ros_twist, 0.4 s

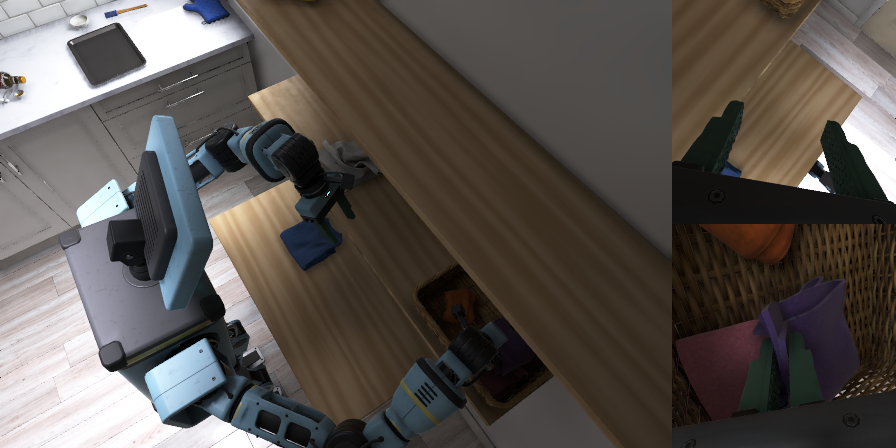R 587 -510 1210, 51 1 -86, 86 5 51, 9. L 416 -145 1390, 22 -44 -87, -90 -44 -1, 64. Base. Camera 158 -553 2236, 26 43 -87, 85 -53 -1

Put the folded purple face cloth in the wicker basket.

right_twist: {linear: {x: 0.000, y: 0.005, z: 0.000}, angular: {x: 0.00, y: 0.00, z: 0.00}}
right_gripper: {position: 0.005}
left_twist: {linear: {x: 0.000, y: 0.000, z: 0.000}, angular: {x: 0.00, y: 0.00, z: 0.00}}
left_gripper: {position: 0.064}
cmd_vel: {linear: {x: 0.000, y: 0.000}, angular: {z: 0.000}}
